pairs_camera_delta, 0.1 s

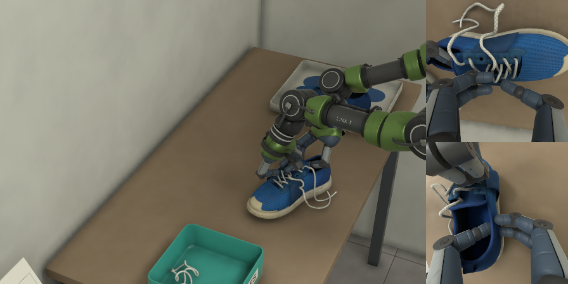R 234 65 1877, -56 81 18, -48 -50 72, 1, tips 0 -11 128, 12 5 130, -12 9 132. L 173 76 1816, 13 57 81, -84 50 -22, 11, tips 0 14 128, 12 -14 130, -12 -14 129. Base. Camera 1213, -1 -81 -59

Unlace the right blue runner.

R: position x=+4 y=+5 z=+4 rotation rx=+0.6 ry=-1.2 rz=+0.6 grip=-1 thumb thumb_x=+0 thumb_y=+15 thumb_z=-10 index index_x=+0 index_y=-10 index_z=-7 middle middle_x=+0 middle_y=-15 middle_z=-10 | L: position x=+1 y=+3 z=+4 rotation rx=+0.2 ry=-0.3 rz=+0.5 grip=-5 thumb thumb_x=+0 thumb_y=-2 thumb_z=-1 index index_x=+0 index_y=+2 index_z=+0 middle middle_x=+0 middle_y=+2 middle_z=+0 | base forward=+0 left=+0 turn_left=+0.0
